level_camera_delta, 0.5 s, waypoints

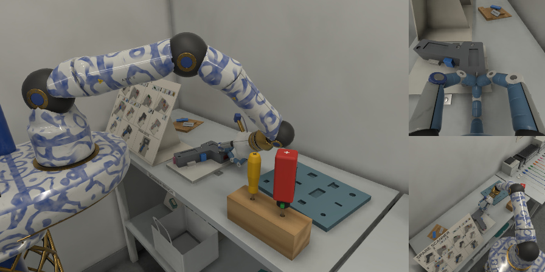R 56 455 863, -52 53 67, 85 42 33, 4, tips 0 -9 130, 7 4 130, -10 6 132. Base. Camera 1303, -2 42 91, 100 5 0

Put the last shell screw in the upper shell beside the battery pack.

R501494498500500500496t500501500i499499499m504497497 B500500500
